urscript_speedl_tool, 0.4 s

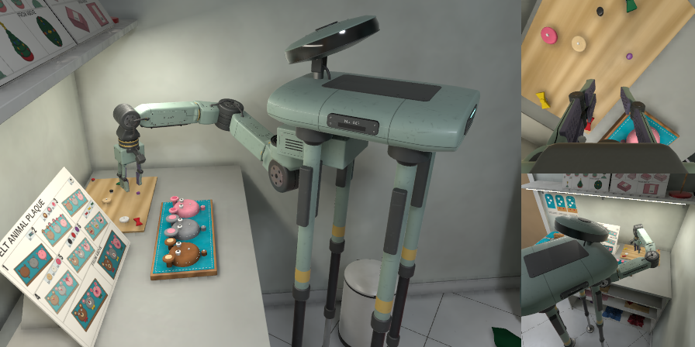R -440 652 1303, -9 99 11, 72 -1 69, 42. Base. Camera 752, 0 43 90, 100 -1 0

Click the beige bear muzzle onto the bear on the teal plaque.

speedl(in_tool([0.160, -0.120, 0.078, 0.01, -0.26, -0.04]), a=5)
rq_move(166)
set_base([0.000, 0.000, 0.000])
